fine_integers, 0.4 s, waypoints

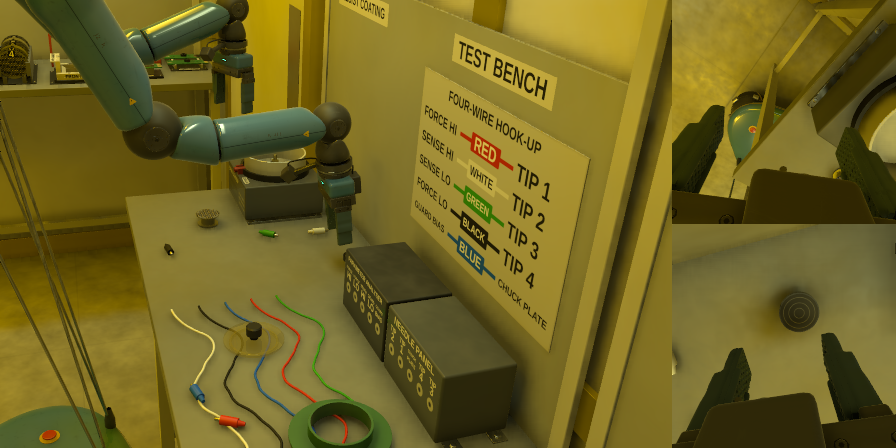R 570 -342 76, 12 -4 -99, -34 -94 0, 60. L 606 154 196, 0 0 -100, 17 -98 0, 94. Base. Camera -222 -1378 709, 54 72 -43, 81 -58 5
57000,-34207,7583,30701,-5313,1992,6042,60590,15444,19648,31267,2747,-54,9400,0,0,0

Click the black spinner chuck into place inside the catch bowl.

56659,-36174,6801,30657,-5285,2048,6042,60562,15460,19673,31269,2746,-56,9400,5,3,0
